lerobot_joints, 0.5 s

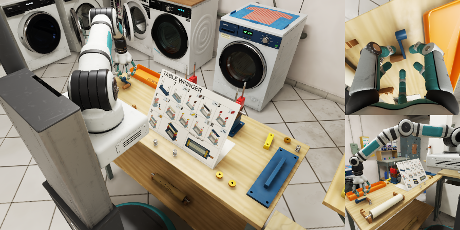R joints -46 73 51 0 55 118, 548 509 75, 0 -1 -100, 31 -95 1, 59, tips 0 -37 147, 36 -12 147, 22 31 146, -22 30 146, -35 -12 147. Torso joints 817. Base. Camera -219 -546 879, 56 50 -67, 66 -75 -1
{"j1.pos": -46.2, "j2.pos": 73.4, "j3.pos": 51.4, "j4.pos": -0.4, "j5.pos": 55.4, "j6.pos": 118.5, "grip.pos": 37, "thumb_x.pos": 0.0, "thumb_y.pos": -37.1, "thumb_z.pos": 146.7, "index_x.pos": 35.7, "index_y.pos": -12.0, "index_z.pos": 146.7, "middle_x.pos": 21.9, "middle_y.pos": 30.5, "middle_z.pos": 146.4, "ring_x.pos": -22.0, "ring_y.pos": 30.3, "ring_z.pos": 146.5, "little_x.pos": -35.5, "little_y.pos": -11.6, "little_z.pos": 146.6, "t1.pos": 816.8, "forward.pos": 0.0, "left.pos": 0.0, "turn_left.pos": 0.0}

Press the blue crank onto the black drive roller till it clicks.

{"j1.pos": -46.6, "j2.pos": 75.0, "j3.pos": 49.4, "j4.pos": 0.0, "j5.pos": 55.3, "j6.pos": 120.4, "grip.pos": 37, "thumb_x.pos": 0.0, "thumb_y.pos": -37.1, "thumb_z.pos": 146.7, "index_x.pos": 35.3, "index_y.pos": -12.0, "index_z.pos": 146.6, "middle_x.pos": 21.7, "middle_y.pos": 30.5, "middle_z.pos": 146.5, "ring_x.pos": -21.8, "ring_y.pos": 30.6, "ring_z.pos": 146.2, "little_x.pos": -35.6, "little_y.pos": -11.6, "little_z.pos": 146.6, "t1.pos": 816.9, "forward.pos": -0.1, "left.pos": 0.1, "turn_left.pos": 0.0}
